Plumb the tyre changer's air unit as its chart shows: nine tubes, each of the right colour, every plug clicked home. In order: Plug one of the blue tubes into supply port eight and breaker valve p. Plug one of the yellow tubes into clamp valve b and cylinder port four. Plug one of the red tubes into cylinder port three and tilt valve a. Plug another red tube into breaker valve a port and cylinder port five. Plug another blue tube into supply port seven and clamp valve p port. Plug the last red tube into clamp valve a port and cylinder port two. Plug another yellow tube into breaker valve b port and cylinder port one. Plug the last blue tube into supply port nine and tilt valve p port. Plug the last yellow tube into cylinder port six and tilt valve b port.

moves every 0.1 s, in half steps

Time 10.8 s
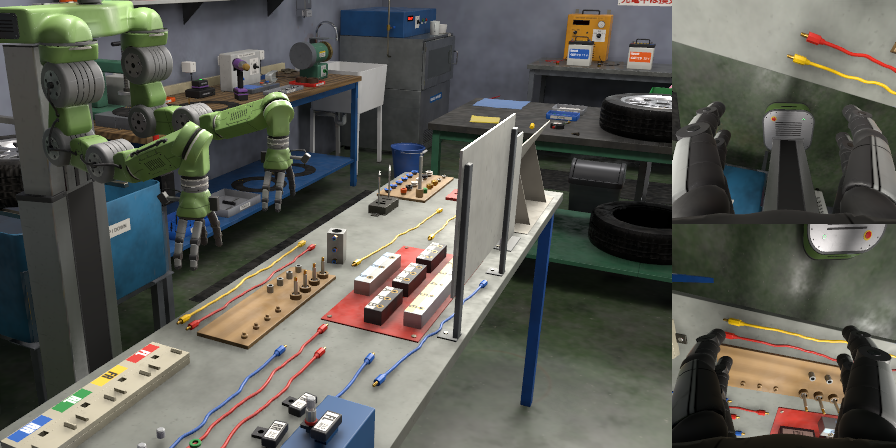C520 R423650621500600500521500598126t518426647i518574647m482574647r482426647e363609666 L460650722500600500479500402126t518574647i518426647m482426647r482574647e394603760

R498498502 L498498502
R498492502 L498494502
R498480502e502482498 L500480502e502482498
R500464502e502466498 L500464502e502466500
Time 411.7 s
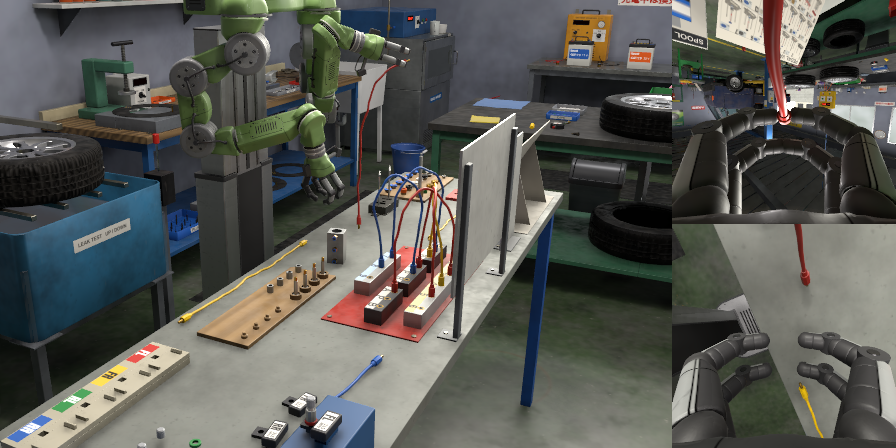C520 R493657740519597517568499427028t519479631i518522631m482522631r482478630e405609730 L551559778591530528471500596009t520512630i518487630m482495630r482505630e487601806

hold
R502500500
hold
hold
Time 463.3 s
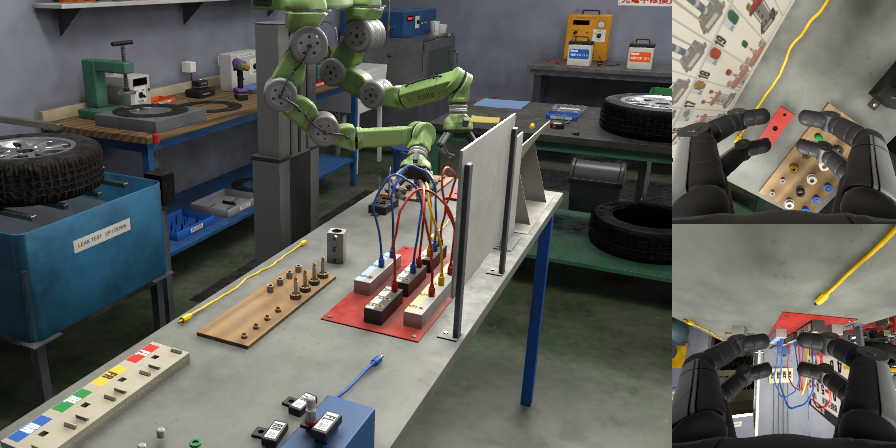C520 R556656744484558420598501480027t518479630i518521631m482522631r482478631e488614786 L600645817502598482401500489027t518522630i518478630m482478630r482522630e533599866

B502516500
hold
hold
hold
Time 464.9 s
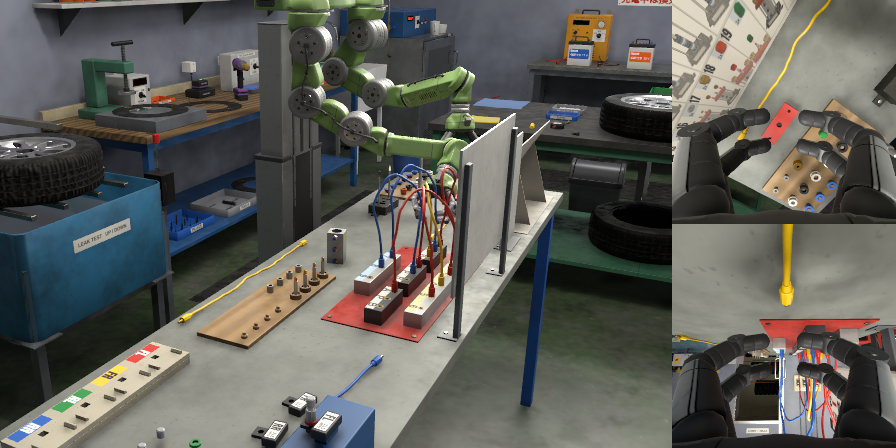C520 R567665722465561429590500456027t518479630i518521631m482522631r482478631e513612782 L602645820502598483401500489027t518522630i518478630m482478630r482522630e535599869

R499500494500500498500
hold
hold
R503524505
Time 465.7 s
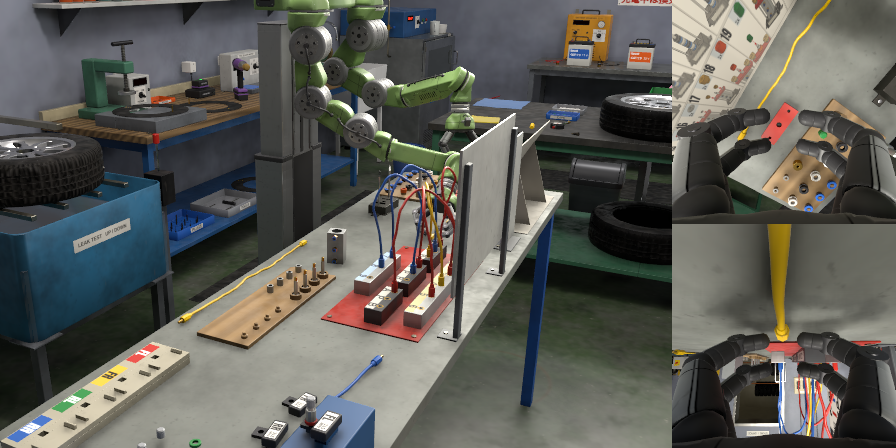C520 R568677723465561429590500456027t518479630i518521631m482522631r482478631e517614781 L602645820502598483401500489027t518522630i518478630m482478630r482522630e535599869

R498516502
R498504502
R498500502500498500500
Ri500501500
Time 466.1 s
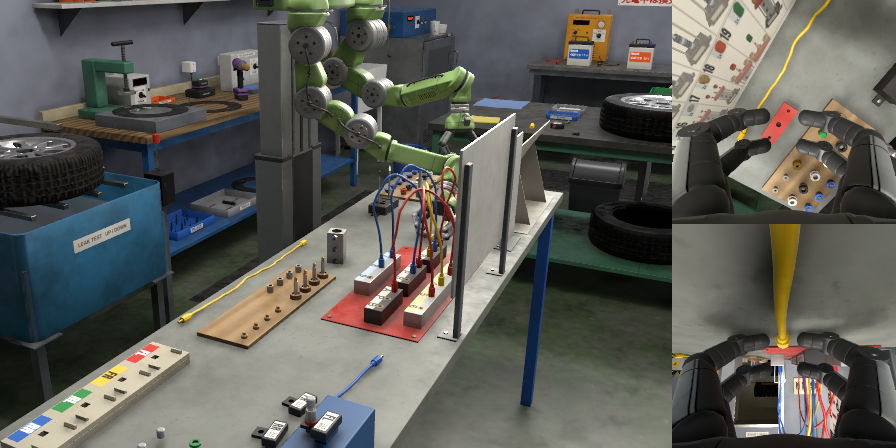C520 R568678723466561429590500457027t518479630i518521631m482522631r482478631e518614781 L602645820502598483401501489027t518522630i518478630m482478630r482522630e535599869

hold
R498500500t500503500i500497500m500497500r500503500
Rt500505500i500495500m500495500r500505500
Rm500495500r500505500
Rt500503500i500495500m500495500r500505500
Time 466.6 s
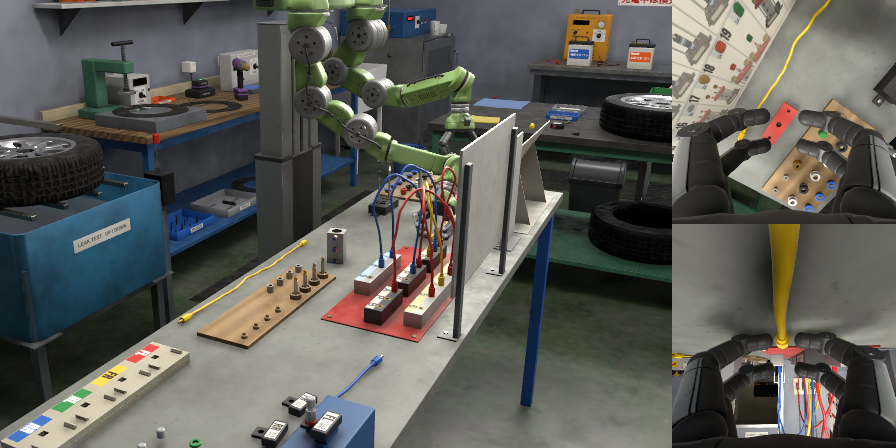C520 R568678723466561429590500457021t518482630i518518630m482519631r482481631e517614781 L602645820502598483401500489027t518522630i518478630m482478630r482522630e535599869

Rt500502500i500495500m500495500r500505500
Rt500502500m500495500r500505500
Rt500503500i500495500m500495500r500505500
Rt500504500i500495501m500495500r500505500
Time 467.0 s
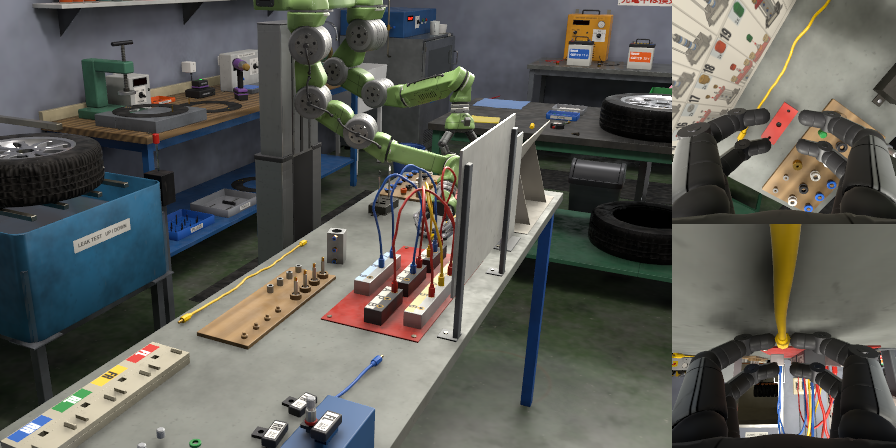C520 R568678723466561429590500457013t518485631i518514630m482513631r482488631e517614781 L602645820502598483401500489027t518522630i518478630m482478630r482522630e535599869

Rt500499500i500501500m500495500r500505500
Ri500501500m500495500r500505500
Rm500495500r500506500
Rt500505498i500494497m500495497r500505497
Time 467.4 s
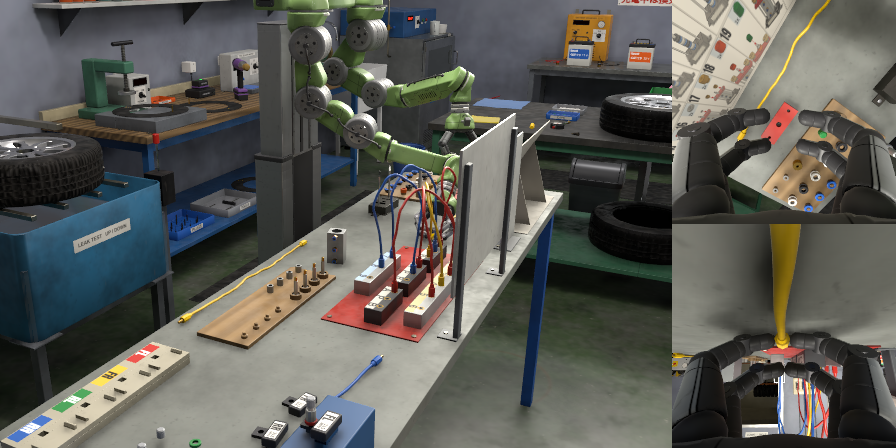C520 R568678723466561429590500457014t518484631i518514630m482507631r482493631e517614781 L602645820502598483401500489027t518522630i518478630m482478630r482522630e535599869

Rt500512493i500483490m500486489r500514489
Rt500513493i500481489m500484488r500516487
R498494500t500509495i500486493m500489492r500511492 L496498499
R498476500t501510495i500485492m500488493r500512493 L487498495498496500500
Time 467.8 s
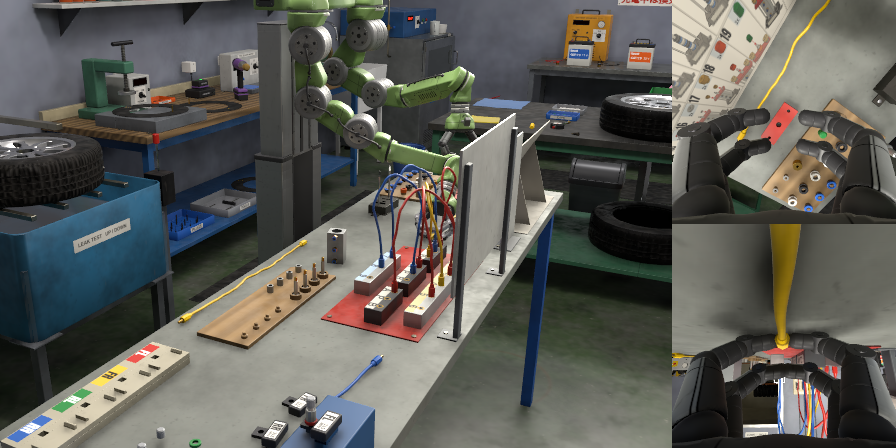C520 R568678723466561429590500457010t518486630i518512630m482506629r482495629e517614781 L602645820502598483401500489027t518522630i518478630m482478630r482522630e535599869

R500452498500498500500 L476498488496492499500e487514505
R501424494498492502500 L462498479494488499500
R503404488496486501500t500511494i500484491m500487492r500513492 L449498470492486498500
R506396483493482503500t499513492i500481488m500484489r500516489 L446496467492486498500
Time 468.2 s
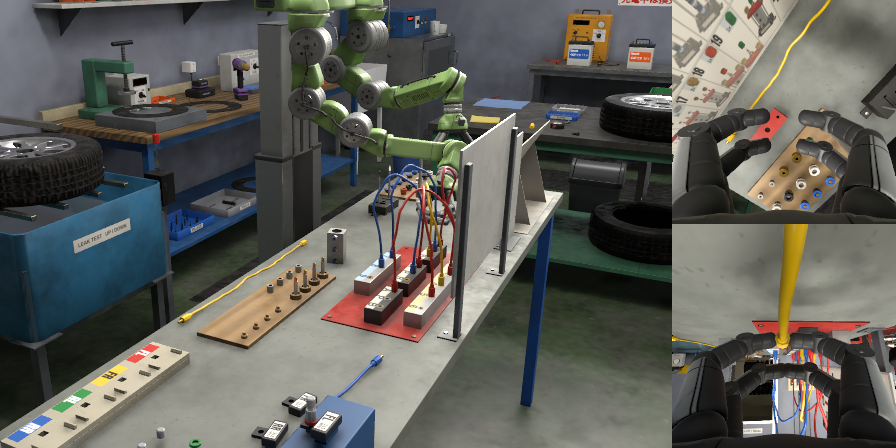C520 R569666722469561427592500461010t519487630i518512630m482506629r482495629e512613782 L596645816504598480402501482027t518522630i518478630m482478630r482522630e530601872

R509396479491480504500t499515491i500478486m500482487r500518487 L448500466492488500500
R509396477491478504500t500516489i500476483m500479485r500521484 L451502462490488500500
R512398476489476502500t500518487i500473480m500477482r500523481 L454504459490490498500
R512398476489474502500t500519486i500471477m500475480r500525479 L456506457492494498500
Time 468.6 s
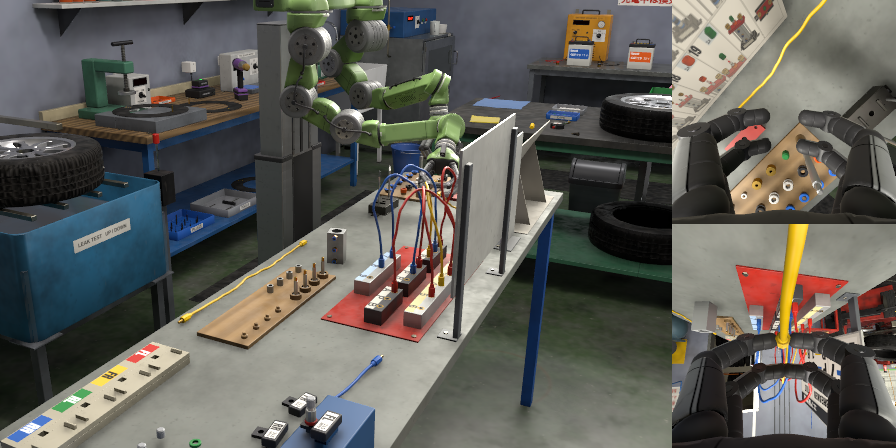C520 R571644717480556420597500476009t519487630i518512630m482505629r482495629e507611783 L585645808508596474404500473027t518522630i518478630m482478630r482522630e525602875

R512398476489474502500 L458508458492496498500
R512398476489474502500t501518487i500472479m500477482r500523481 L461510456492498498500
R512398476487476501500t501516489i500475481m500479484r500521483 L463512455492500498500
R512398476485476501500t501513492i500479486m500484489r500517488 L466514451492502498500
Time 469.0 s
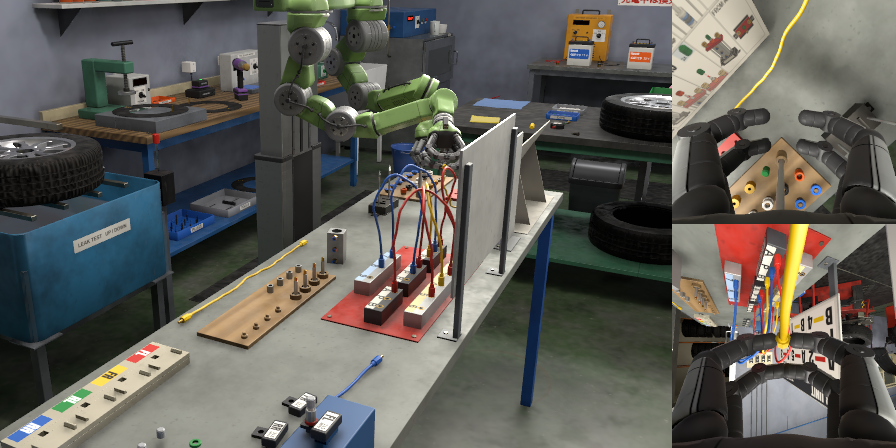C520 R575619711498549413600500497009t519487630i518512630m482505629r482495629e504608783 L576647797510595469405500470027t518522630i518478630m482478630r482522630e524603876

R513398476486476499500t499509495i500485491m500489493r500512493 L470516450492504498500
R514398474488478499500 L474518449492506498500
R512398474486478499500 L476518450492510498500
R513398476486478497500 L478520450492512498500
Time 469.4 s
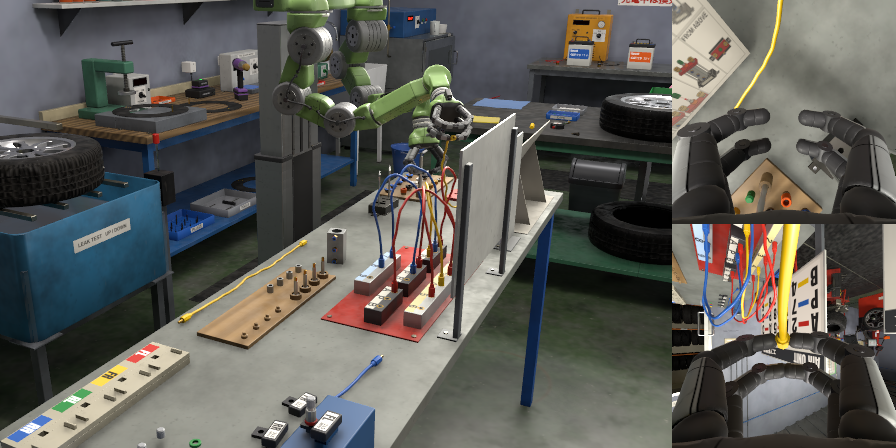C520 R579597705513540409599500514009t518487631i518512631m482505629r482495629e503605781 L571651786510593464403500474027t518522630i518478630m482478630r482522630e526606873

R513400476486478497500t501511494i500483490m500487492r500513491 L480522451492512498500
R513404478486480497500t501510494i500485491m500488493r500512492 L482520451494512499500
R511410480489482495500i500483490m500487492r500513492 L483518455494512499500
R508420483491484496500i500485491m500488493r500512492 L486516460494510501500
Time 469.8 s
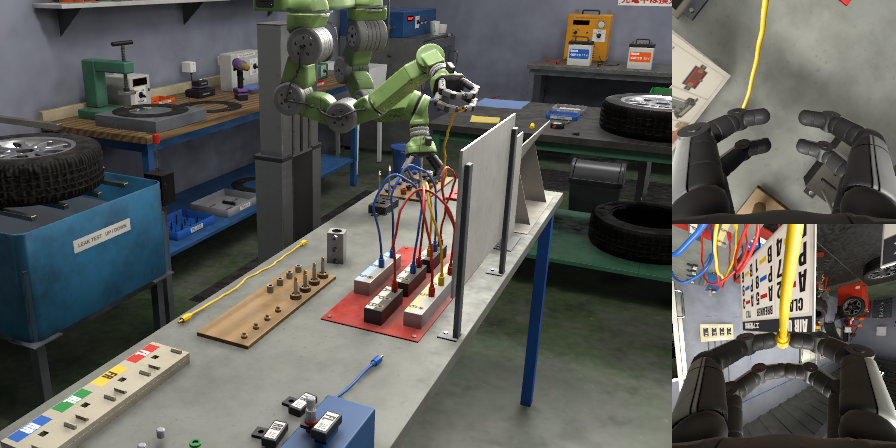C520 R582579701525532409596500527009t519487631i518512631m482505629r482495629e506601779 L568655776508592461402500482027t518522630i518478630m482478630r482522630e528608868

R505430487493486496500 L487514466494508501500
R504440493492490498500 L490510471496506499500
R503448495494494499500 L491510477496506499500
R502458498496496499500 L492506482496506499500
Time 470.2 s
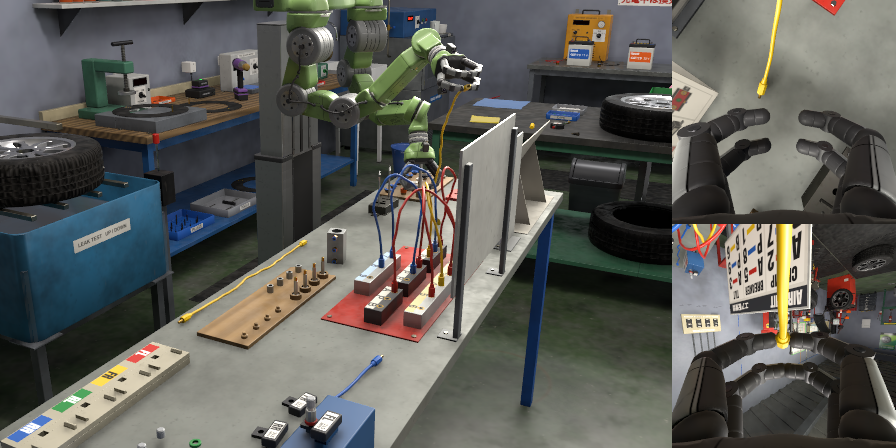C520 R584563698534527410593500535009t519487631i518512631m482505629r482495629e508597776 L565658768505590457401500488027t518522630i518478630m482478630r482522630e529609864

R500468500498496498500 L494506488
R498478502 L496502491498502500500
R498482502 L497502495
L497500497
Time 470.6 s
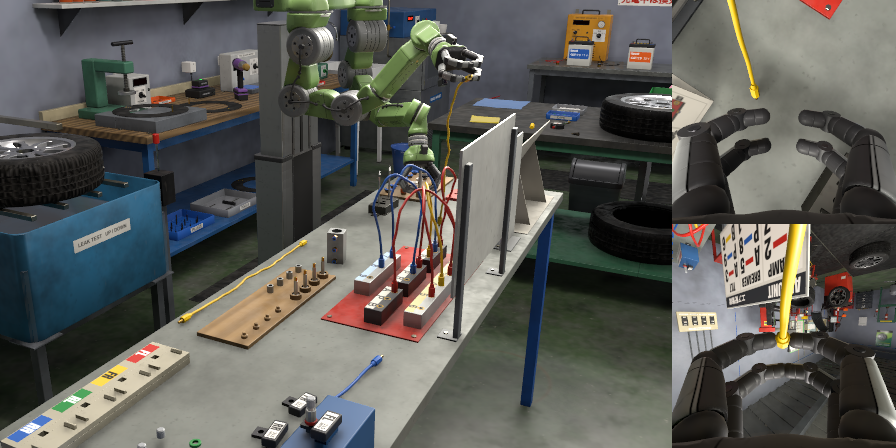C520 R584559697536526410593500537009t519487631i518512631m482505629r482495629e510595775 L564659765504590456400500490027t518522630i518478630m482478630r482522630e530609863

hold
hold
hold
hold
